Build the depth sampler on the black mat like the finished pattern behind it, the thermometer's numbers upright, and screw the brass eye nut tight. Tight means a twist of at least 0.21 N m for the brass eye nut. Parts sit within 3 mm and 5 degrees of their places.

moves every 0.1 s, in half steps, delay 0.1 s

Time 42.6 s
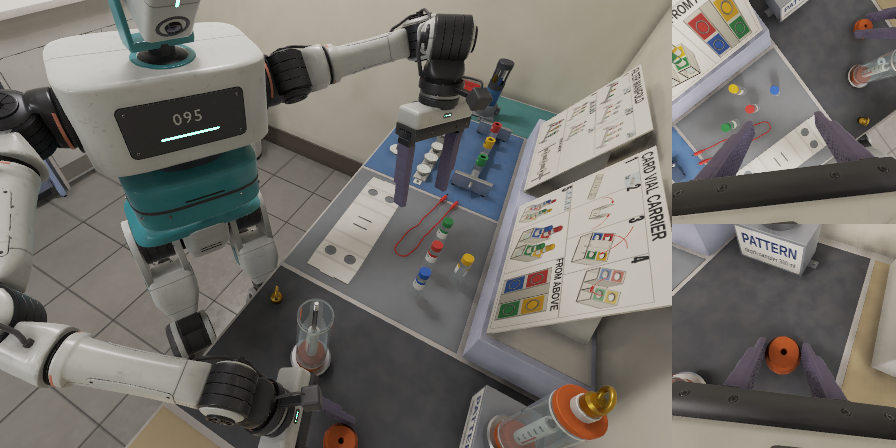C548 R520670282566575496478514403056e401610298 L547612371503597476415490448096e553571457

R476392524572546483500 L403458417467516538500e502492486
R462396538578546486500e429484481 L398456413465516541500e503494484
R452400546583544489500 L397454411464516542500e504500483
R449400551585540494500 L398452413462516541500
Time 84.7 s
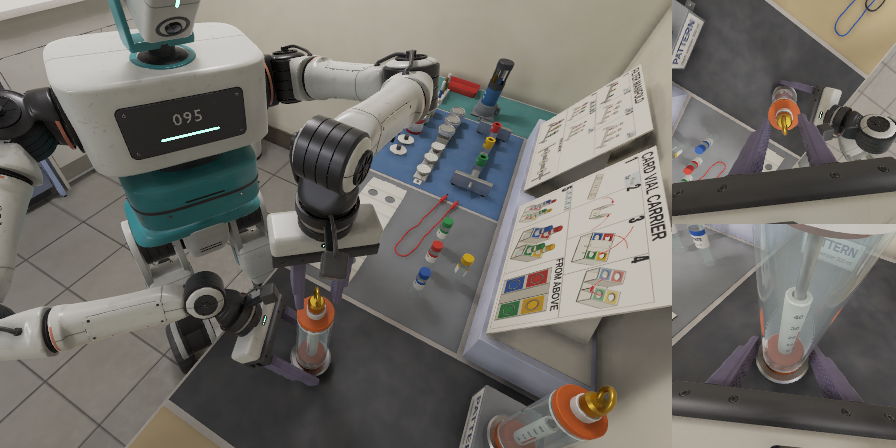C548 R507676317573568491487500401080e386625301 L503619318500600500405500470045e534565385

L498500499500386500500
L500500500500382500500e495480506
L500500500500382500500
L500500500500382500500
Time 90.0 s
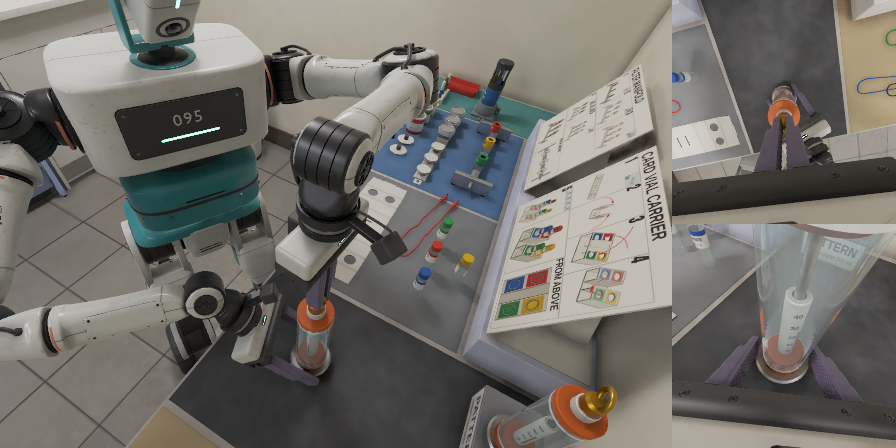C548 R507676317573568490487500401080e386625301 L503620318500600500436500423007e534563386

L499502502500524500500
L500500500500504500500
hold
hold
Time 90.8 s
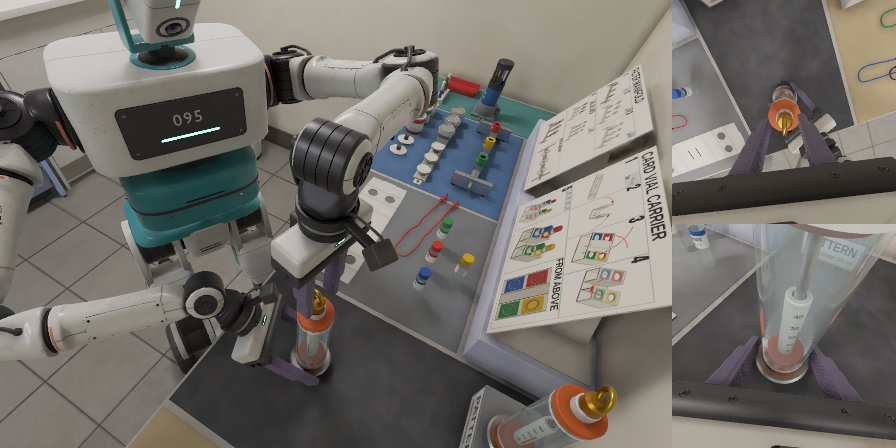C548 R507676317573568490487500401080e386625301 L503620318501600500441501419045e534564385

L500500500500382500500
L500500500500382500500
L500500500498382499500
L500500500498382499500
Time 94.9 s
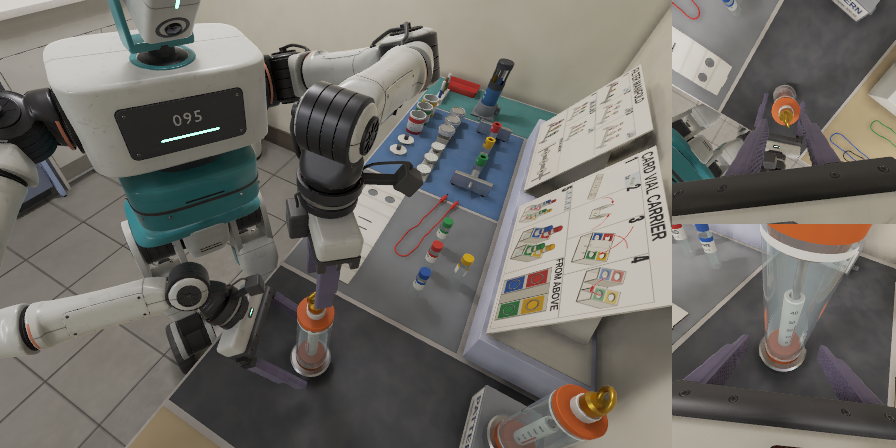C548 R500669318573568491487500401110e381623300 L503610320500600498524498403050e532557388

R444426507e455454485 L514472585482500503500e560488605
R448422508e459448486 L512478590482500503500e555496611
R458432506 L511486576486500504500e544506593
R470454504 L508492552492500503500
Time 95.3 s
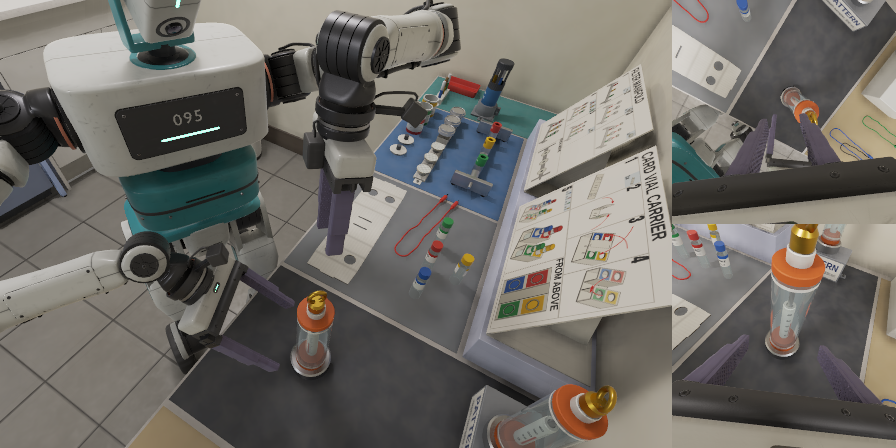C548 R487651320573568491487500401110e369612296 L506604340498598483524484404050e546554414

R484474500 L503496527496500502500
R494490500
L500500503
hold
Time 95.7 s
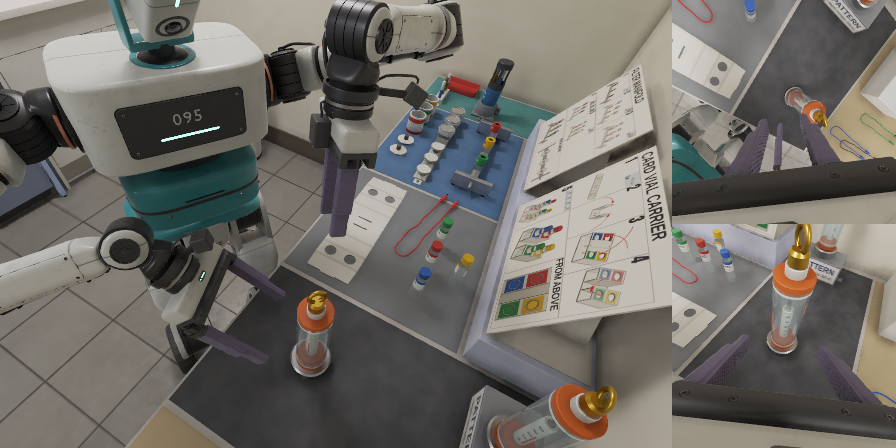C548 R485648320573568491488500401110e367610296 L507603344498598481524482405050e548555418

hold
hold
hold
hold
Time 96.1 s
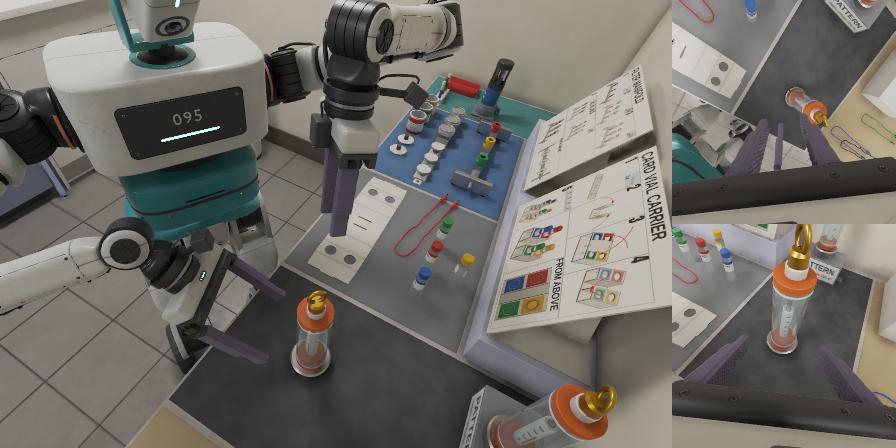C548 R485648320573568491488500401110e368610296 L507603344498598481524482405050e548555418

hold
hold
hold
hold
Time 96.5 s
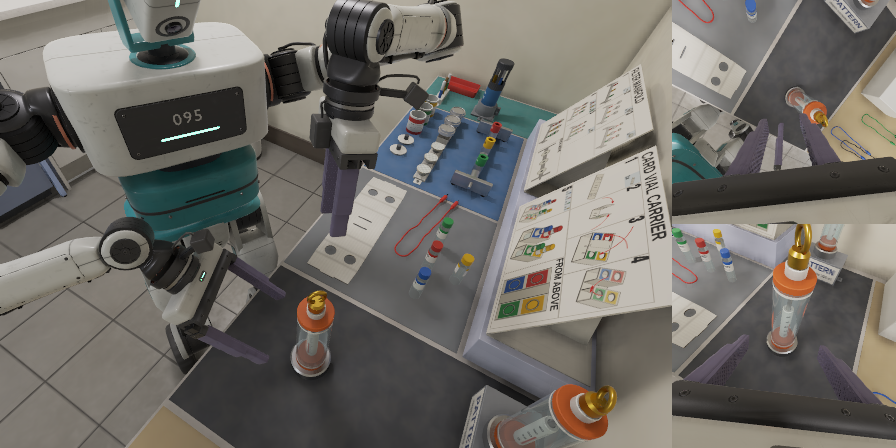C548 R485648320573568491488500401110e368610296 L507603344498598481524482405050e548555418

done
